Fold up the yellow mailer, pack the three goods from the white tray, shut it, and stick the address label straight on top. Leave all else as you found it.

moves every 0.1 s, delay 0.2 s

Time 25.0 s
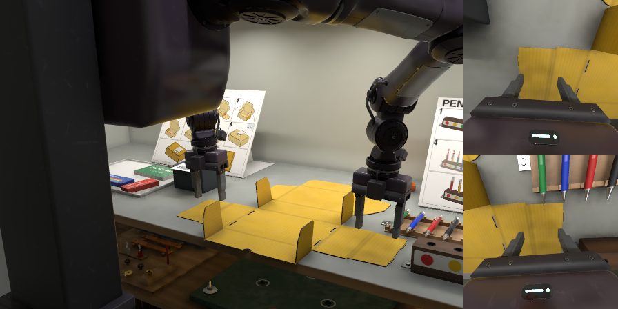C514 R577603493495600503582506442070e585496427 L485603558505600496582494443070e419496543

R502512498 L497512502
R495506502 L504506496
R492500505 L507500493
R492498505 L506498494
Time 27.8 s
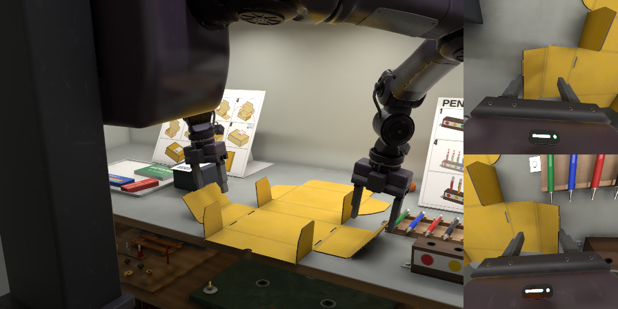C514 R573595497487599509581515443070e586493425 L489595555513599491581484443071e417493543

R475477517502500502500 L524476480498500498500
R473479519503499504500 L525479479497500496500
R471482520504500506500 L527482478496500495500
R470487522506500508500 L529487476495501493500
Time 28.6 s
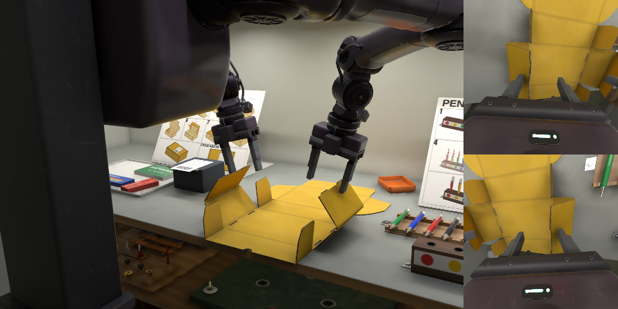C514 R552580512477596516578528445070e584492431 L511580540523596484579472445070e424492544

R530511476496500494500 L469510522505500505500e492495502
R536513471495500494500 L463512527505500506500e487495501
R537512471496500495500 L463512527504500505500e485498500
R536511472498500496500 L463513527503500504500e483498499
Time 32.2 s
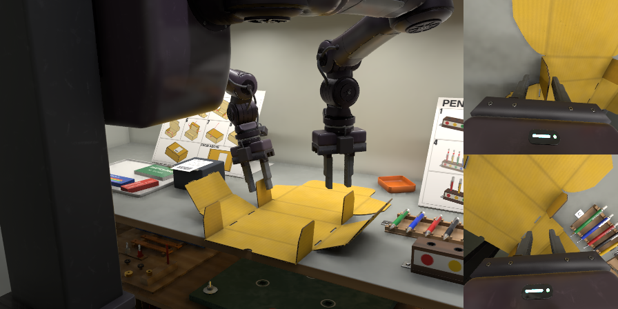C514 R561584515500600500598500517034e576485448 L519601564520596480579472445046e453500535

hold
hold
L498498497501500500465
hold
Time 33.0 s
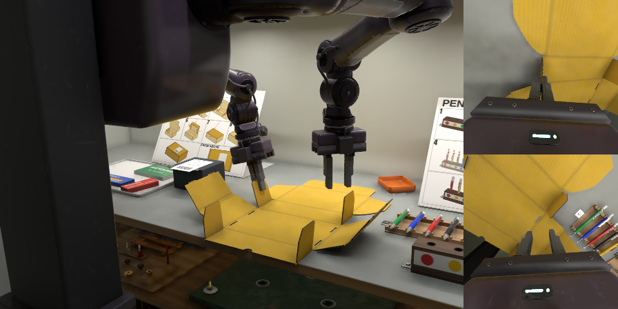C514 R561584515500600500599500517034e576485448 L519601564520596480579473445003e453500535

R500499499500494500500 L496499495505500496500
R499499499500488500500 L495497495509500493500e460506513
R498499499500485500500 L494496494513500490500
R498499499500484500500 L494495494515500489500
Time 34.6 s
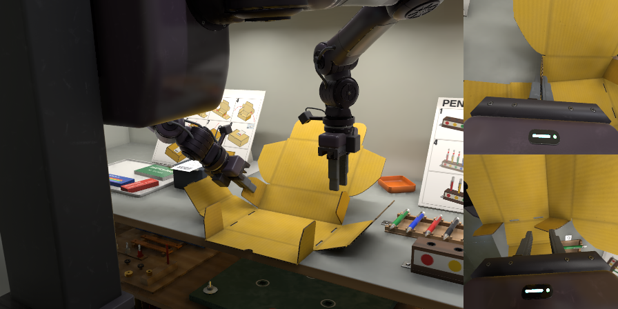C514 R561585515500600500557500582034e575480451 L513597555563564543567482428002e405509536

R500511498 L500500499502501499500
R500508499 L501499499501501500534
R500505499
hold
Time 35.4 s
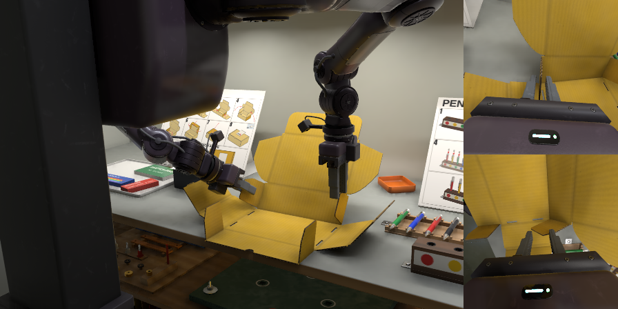C514 R561589516501600501557499582034e574482452 L512597554567557547566485426034e406510536

L505496491499504498500
L513491479496510495500
L502482476496510495500
L478472482
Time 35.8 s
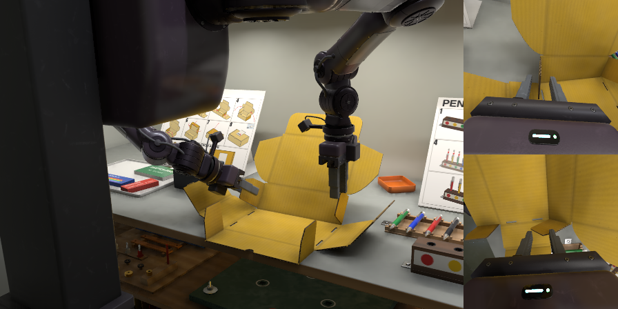C514 R561589516501600501557498582034e574482452 L513597553569556546564483425036e406510536

R498505496499500501500 L464472480501498497500e468485496
L464479471503491495500e479500492
L466486463504486494500e492519488
L468490459505485494500e503533485
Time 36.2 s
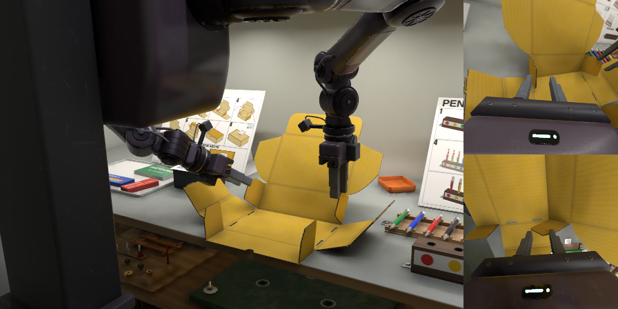C514 R561589516501600501557498582034e574482452 L505586541575552541558478422036e393506533

L470492459505485494500e506543478
L471493462504486495500e501547469
L472497465504487496500e491546458
L476507470504490496500e482540450
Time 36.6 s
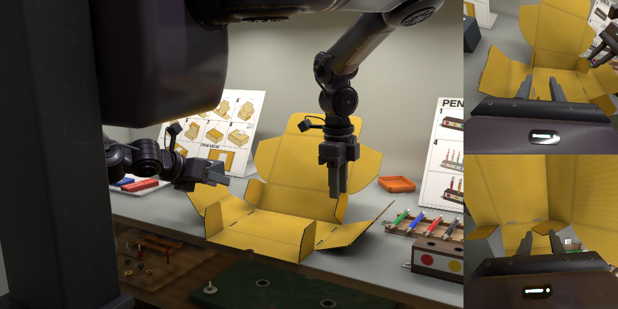C514 R561589516501600501557498582034e574482452 L493582526570544557570477432036e394517527

L479517473503492497500e478532446
L482528477502494498500e481523450
L486541482e488517457
L490538488e494511470
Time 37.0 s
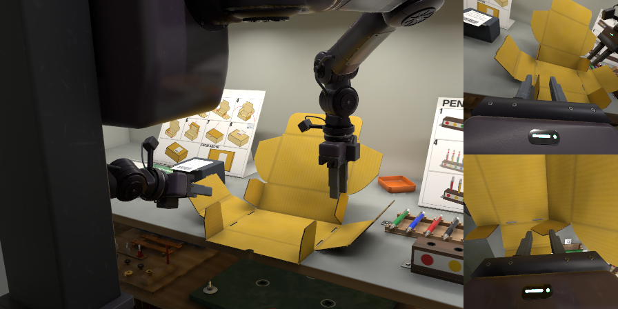C514 R561589516501600501557498582034e574482452 L482586511561537570579476443036e386536501

L495519494e498505486
hold
hold
L500500499
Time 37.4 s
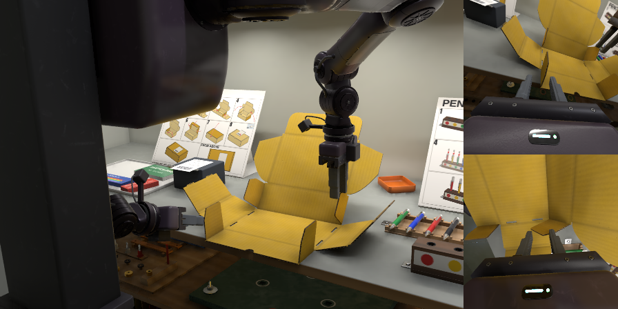C514 R561589516501600501557498582034e574482452 L479598507561536571579476444036e384538493

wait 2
L501500500
hold
L501500500
hold
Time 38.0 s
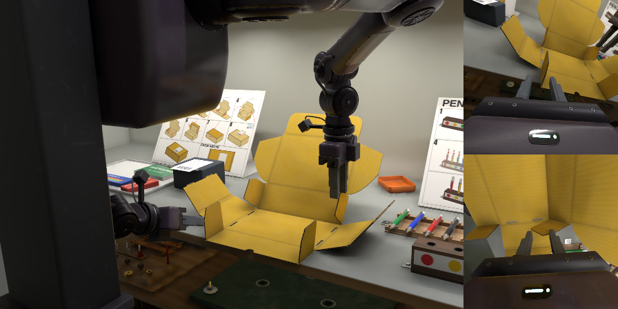C514 R561589516501600501557498582034e574482452 L479598507561536571579476444036e384538494

hold
L508504507500499500500e503504496
L517509514e506507493
L520510516500498500500e508508491
L518509514e508507491
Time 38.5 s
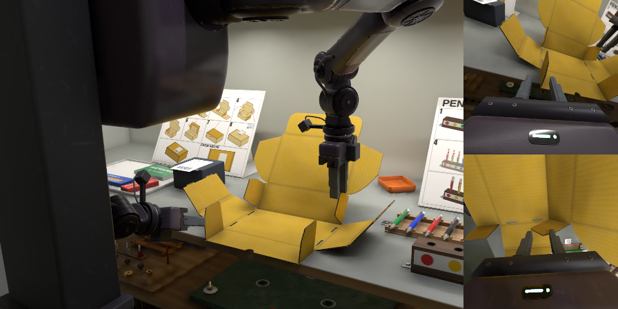C514 R561589516501600501557498582034e574483452 L481600510560536571580476445036e386540492

L511506508e504504495
hold
L500499500
L499499500500500500464
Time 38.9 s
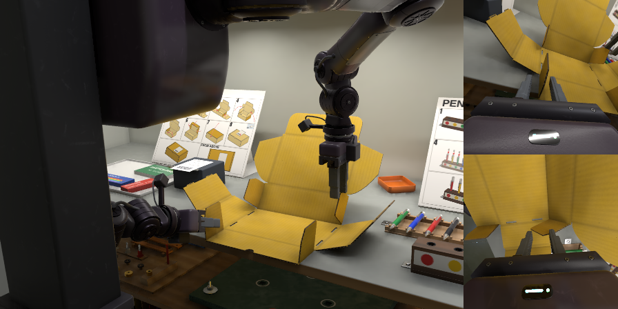C514 R562589516501600501557498582034e574482452 L488603515559536572581476446036e388542489

hold
hold
hold
hold
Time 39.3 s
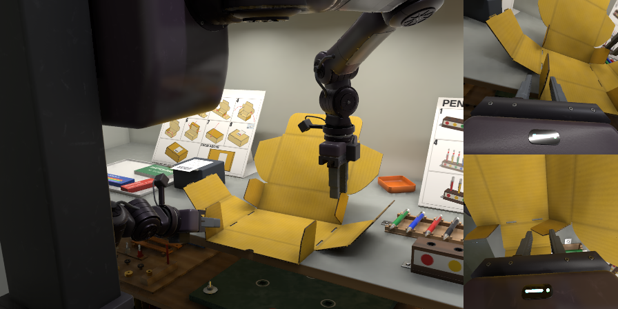C514 R561589516501600501557498582034e574482452 L487603515559536572581476446032e388542490

hold
L501499499499500500500
L501497501492500502500
L502495503486500505500
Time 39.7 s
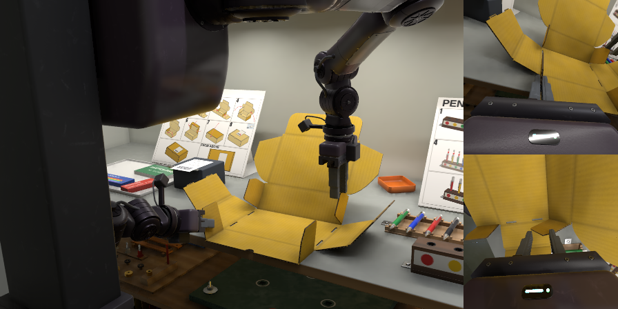C514 R561589516501600501557498582034e574482452 L487603515559536572581476446002e388542490

L503495505483499506500
L503495505482499506500
L503496505482498506500
L504496505482498506500
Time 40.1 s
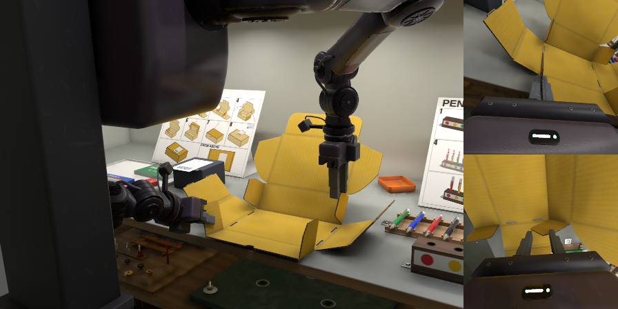C514 R561589516501600501557498582034e574483452 L488601516556552564583471452002e384538495

L505496505483499507500
L505497504484499509500
L506497504486499509500
L505498503488500508500
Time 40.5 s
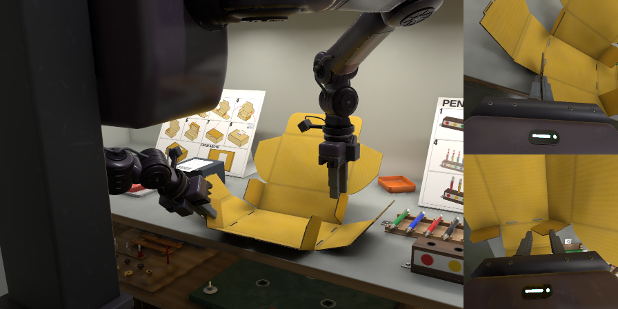C514 R561589516501600501557498582034e574483452 L489600519549572549586467462002e380531502

L505498503489500507500
L505499504489499507500
L505499504489499508500
L505499504489499508500
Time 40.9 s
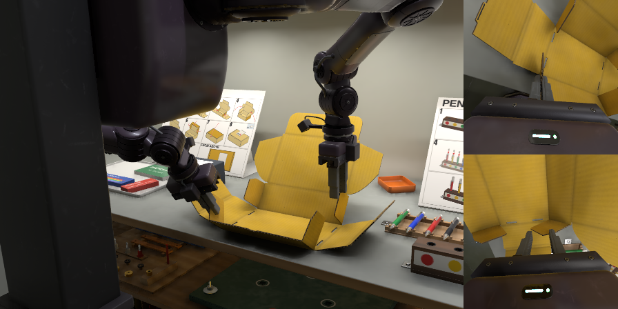C514 R561589516501600501557498582034e574482452 L490598521538587532590472468002e382534499

L504500505489498508500
L505500505489498508500
L513497501491501504500e546508517
L509499500493500504500e513476570
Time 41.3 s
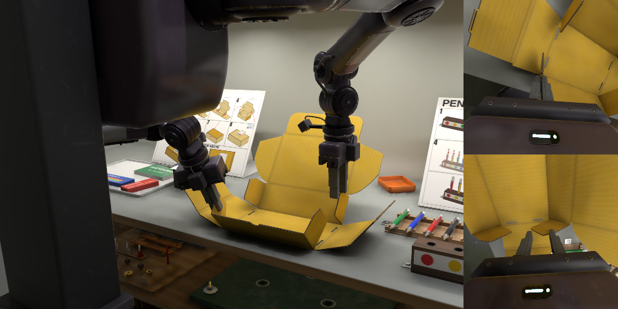C514 R561589516501600501557498582034e574482452 L492598524528595517593477473002e404549486

R498506496 L498503503493499505500e502465574
L494504504492498506500e505471551
L495503501493499507500e514478536
L498501500493501507500e518477533
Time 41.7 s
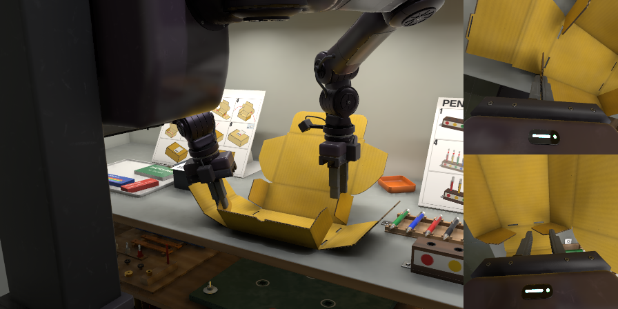C514 R562589516501600501557498582034e574482452 L495597525524597508594479474002e405541507

L500502501491505510500e528467541
L501502503489508513500e539460543
L502503504488509514500e544460534
R498506496 L502504504488510513500e546464524
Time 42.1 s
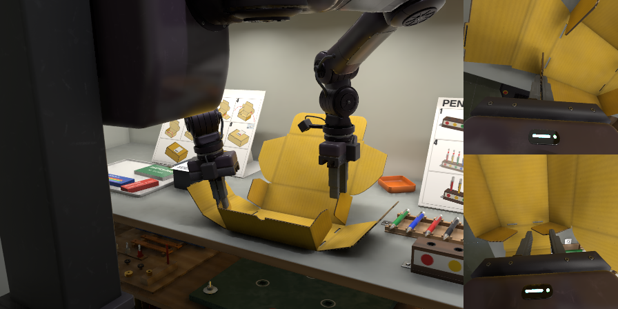C514 R561589515501600501557498582034e574482451 L495598526513599496595486473002e415525528

R494507492499499501500 L502505503489511512500e547467516
R490509487499498501500 L501505503489511512500e550470508
R489510484 L501506503488511511500e553474500
R490511484498499501500 L500506503489510510500e554479493
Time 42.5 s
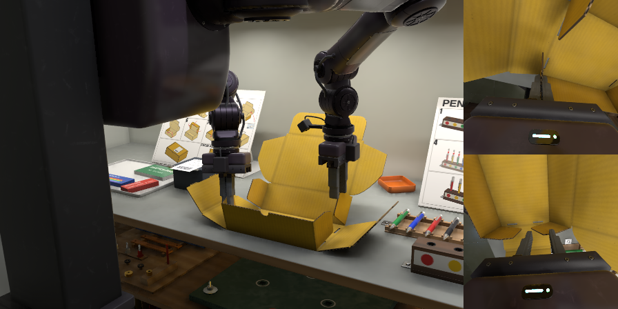C514 R561589515501600502557498582034e575482451 L498598528497598479593495463002e430513536

R491511485 L498505502493507506500e536487492
R491512487 L496503501e515497496
R491512489 L495503501500501501500
R492511491
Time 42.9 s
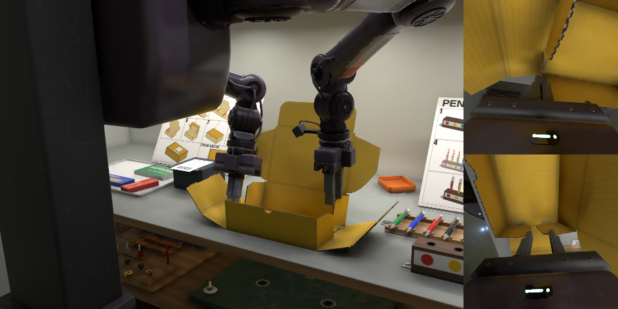C514 R557591509501600502555498584034e577483448 L500599529481592466587500451002e449504536

R495510496
R498508499 L496503500500501501533
R499507500
hold
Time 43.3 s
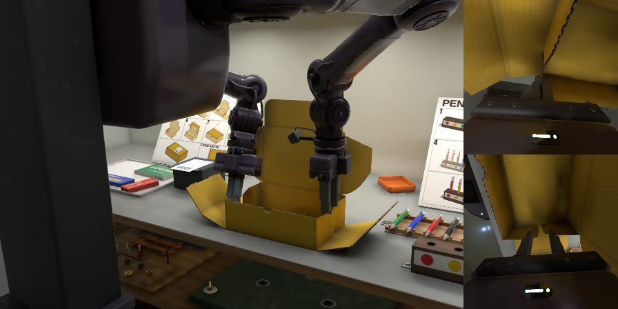C514 R554593506501600501555499583033e577484447 L500599529481592466587500451002e449504535

hold
hold
hold
hold
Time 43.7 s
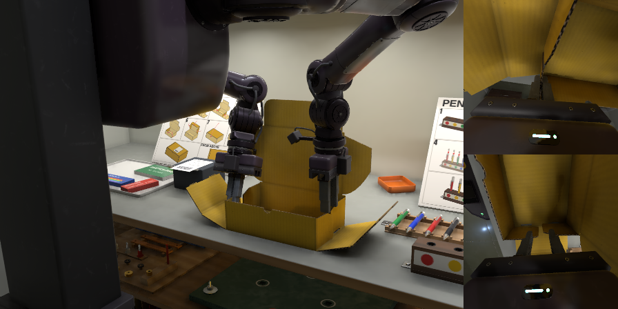C514 R554594506501600501555499583033e577484448 L499600529480592466587501451018e449504535

hold
hold
hold
hold
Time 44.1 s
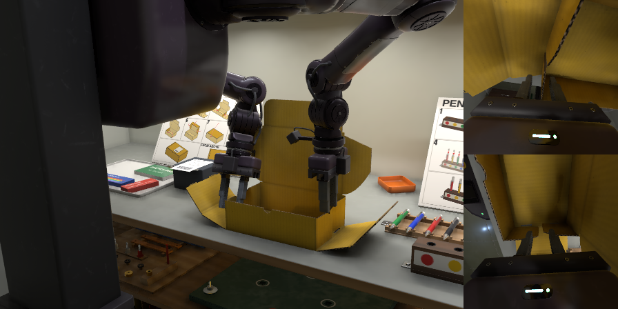C514 R554593506500600501555499583033e577484448 L499600529480592466587501451035e449504535

hold
L502480509499500499500e500485505
L503463518499500496465e495468514
L494468526499499490500e474465521
L481481529498498485500e453472522
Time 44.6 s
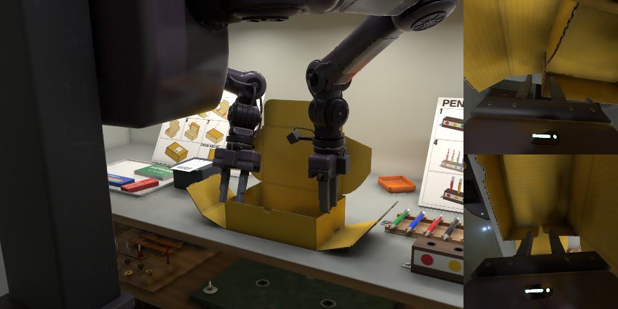C514 R554593506500600501555499583033e577484448 L499594532482592466587499451035e449502536

L476486531498498482500e442482517
L476488532498499481500e443491510
L478494529500499482500e447500503
L482499527502499482500e452505498
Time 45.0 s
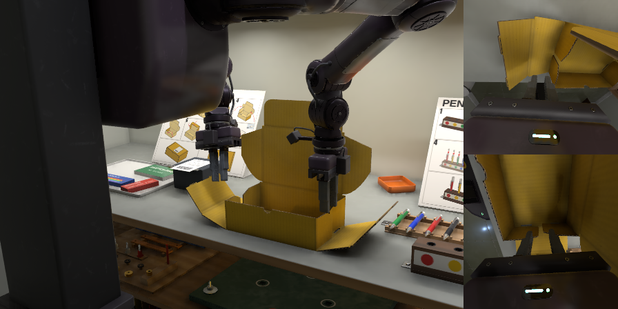C514 R554593506501600500555499583033e577484448 L490585546507593464584475452001e423488544

L483503526503499482500
L483505525504499482500
L483509522501499483500
L485513517497499484500
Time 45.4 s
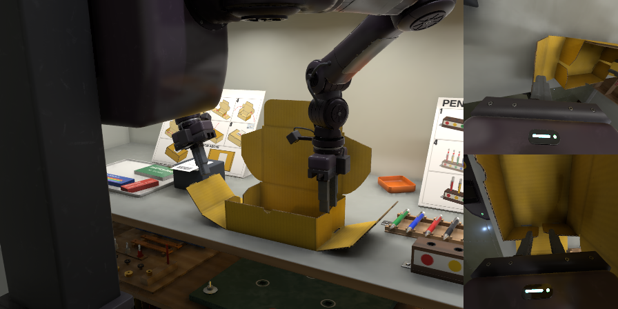C514 R554593506500600500555499583033e577484448 L482586557530590469577458452000e407490542

L493520508493499484500
L503527499491500486540
L518531487494500492540
L529527479498500497540
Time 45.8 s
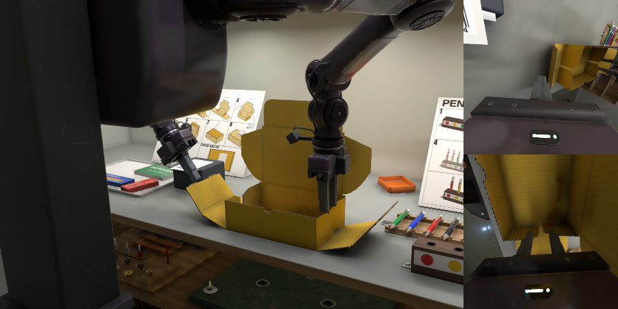C514 R554593506501600500555499583033e577484448 L477593562551578464564437456000e398494539

L525509481498499497540
L516490487497499496530
L512483490496500495500
L514484488496500495500
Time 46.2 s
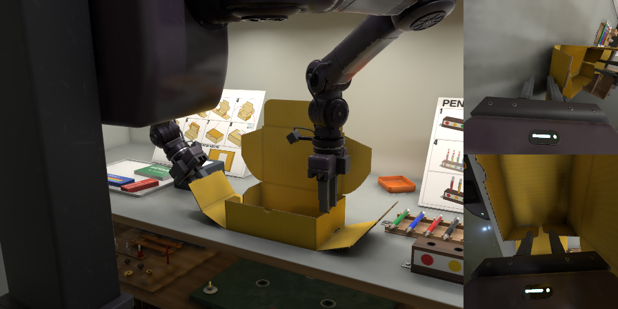C514 R554594507500600500555499584033e577484448 L487600556557572461559430459034e404503538

L515487488497500496500e500499501
L517489487497500496500e502499501
L518492487
L518494486
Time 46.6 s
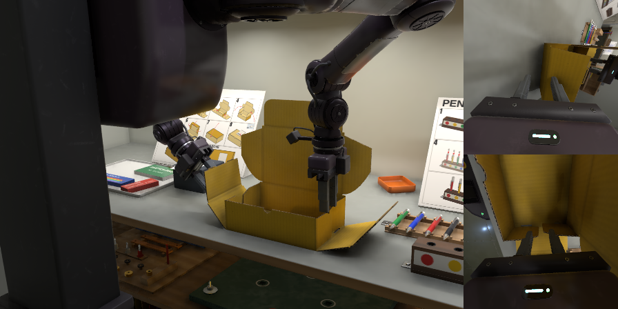C514 R554593506501600500555499583033e577484448 L493594552562566457554425463042e402502538

L521498484
L525501481
L527502479502500500500
L525503480506500500500
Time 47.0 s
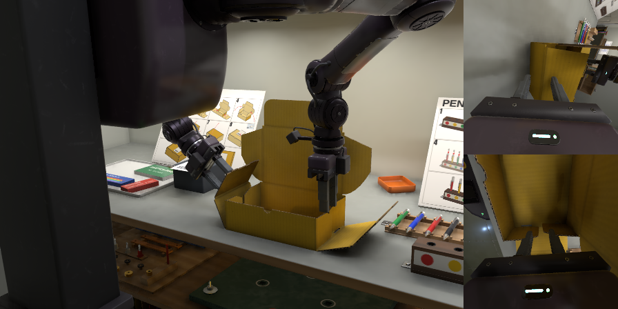C514 R554593507501600500555499583033e577484448 L503592545563564456553423464043e405504538

L516504486511500502500
L506505493516499505500
L502506496518498506500
L501506496518498506500e500494502
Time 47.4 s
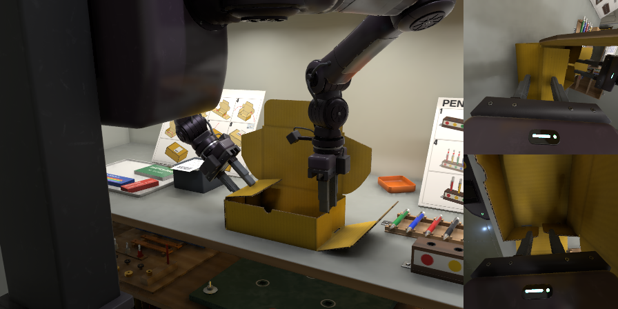C514 R554593507500600500555499583033e577484448 L510592540562570464554429456042e406506538

L501507496518497507500
L501507498518496507500
L500507499518496507500
L500507499518495506500
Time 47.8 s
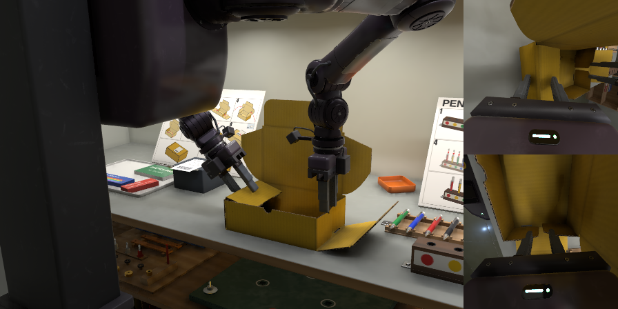C514 R554593507500600501555499584033e577484448 L511595538555583490564451441042e406503538

L501508499518494506500
L501509499518494507500
L501509500517494507500
L501509500517493506500e523509499
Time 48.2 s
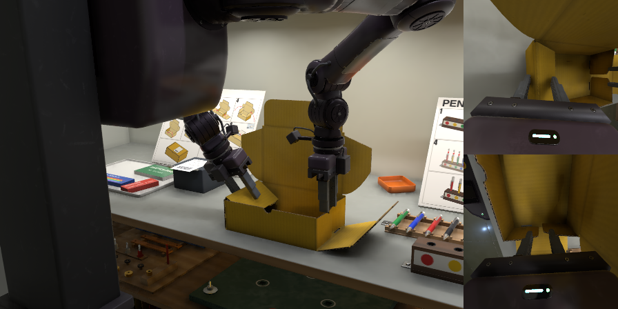C514 R554593507500600501555499584033e577484448 L511598538546587517573474436042e410506538

L502510500517492505500
L501509501515492505500
L495509505510495504500
L489508509505497502500
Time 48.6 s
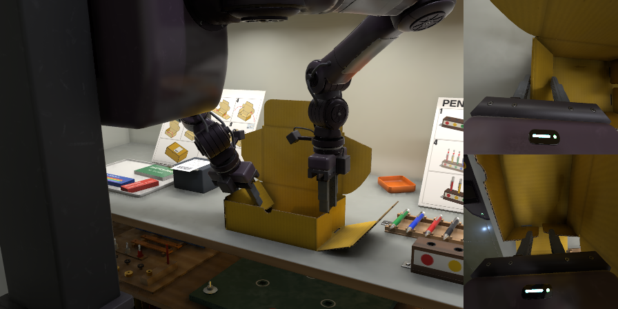C514 R554593507500600501555499584033e577484448 L512601538537584540580493440043e418509538

L490504508
L496501503501500500500
L498500502
L498500501500500501460
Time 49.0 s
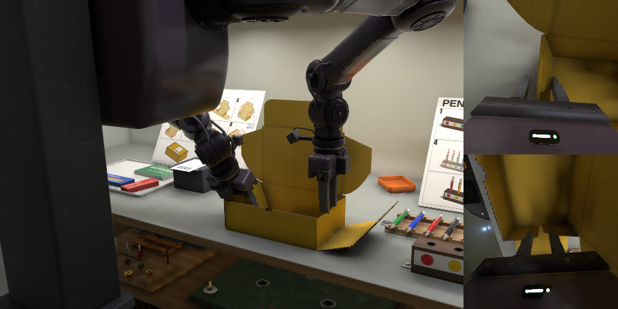C514 R554593507500600501555499584033e577484448 L509603540533582547582499443043e419511537

L498500501500500501460
L499500501500500500460
hold
L497500503501500501467
